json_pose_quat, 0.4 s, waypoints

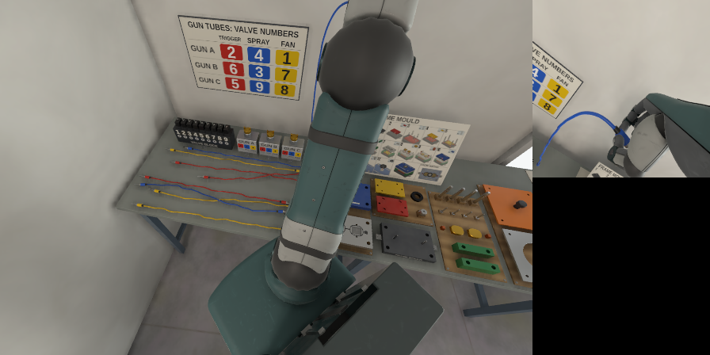R 422 -501 712, 8 -12 -99, 56 -82 14, 2, tips 19 35 106, 18 57 107, 7 45 63. Base. Head -37 55. Camera -2 130 953, 46 -34 -82, -60 -80 0
{"arm": {"position": [0.422, -0.501, 0.712], "rotation": [0.067, 0.953, 0.296, 0.020], "gripper": 0.002, "thumb": [0.019, 0.035, 0.106], "index": [0.018, 0.057, 0.107], "middle": [0.007, 0.045, 0.063]}, "base": [0.000, 0.000, 0.000], "head": [-0.638, 0.961]}

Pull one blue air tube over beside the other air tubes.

{"arm": {"position": [0.438, -0.406, 0.721], "rotation": [0.035, 0.935, 0.353, 0.014], "gripper": 0.000, "thumb": [0.021, 0.048, 0.099], "index": [0.021, 0.044, 0.100], "middle": [0.007, 0.045, 0.062]}, "base": [0.000, 0.000, 0.001], "head": [-0.631, 0.956]}
